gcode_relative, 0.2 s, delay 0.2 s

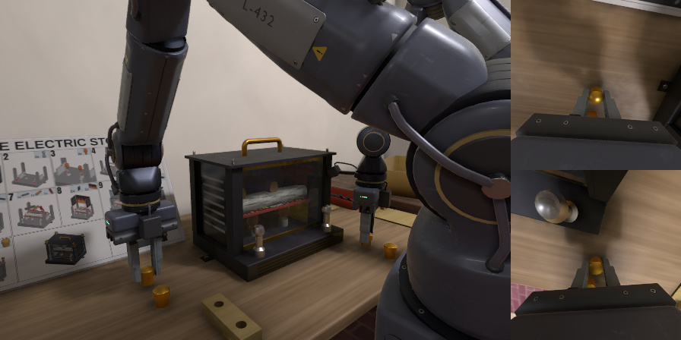R 352 -127 33, 0 0 -100, 32 -95 0, 26. L 517 332 33, 0 0 -100, 5 -100 0, 26. Base. Camera -1 492 311, 77 -62 -18, -63 -78 -1

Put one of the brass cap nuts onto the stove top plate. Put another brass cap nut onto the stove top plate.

T1 G91 G1 X3.9 Y0.5 Z44.8 A0.0 B0.1 C13.5 S0.0
T2 G91 G1 X5.0 Y-5.3 Z43.8 A0.0 B0.0 C15.7 S0.0
